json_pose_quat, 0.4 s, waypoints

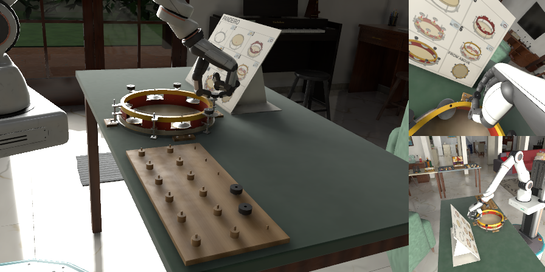R 672 -51 56, 0 0 -100, 86 -51 0, 9, tips 24 44 154, 25 87 155, 9 61 101, -14 57 91, -30 56 81. Base. Camera -146 -936 426, 61 69 -38, 76 -64 6
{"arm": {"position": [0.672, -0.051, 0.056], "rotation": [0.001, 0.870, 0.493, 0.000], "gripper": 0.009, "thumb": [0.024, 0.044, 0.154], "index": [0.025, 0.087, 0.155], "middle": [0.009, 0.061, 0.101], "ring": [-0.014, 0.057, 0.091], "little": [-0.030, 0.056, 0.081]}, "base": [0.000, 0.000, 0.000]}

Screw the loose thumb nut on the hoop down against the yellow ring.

{"arm": {"position": [0.672, -0.050, 0.056], "rotation": [0.001, 0.956, 0.294, 0.000], "gripper": 0.000, "thumb": [0.025, 0.052, 0.151], "index": [0.026, 0.078, 0.153], "middle": [0.009, 0.061, 0.095], "ring": [-0.014, 0.058, 0.084], "little": [-0.029, 0.057, 0.076]}}
